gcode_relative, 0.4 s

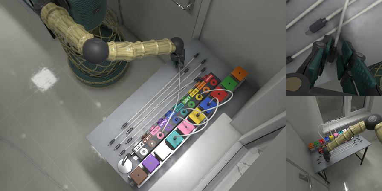R 758 121 39, 14 11 -98, -78 -60 -17, 22. Base. Camera 1115 -549 1630, -23 22 -95, 74 67 -2

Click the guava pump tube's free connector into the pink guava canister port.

G91 G1 X2.0 Y1.4 Z-14.9 A0.0 B0.1 C-0.5 S22.2
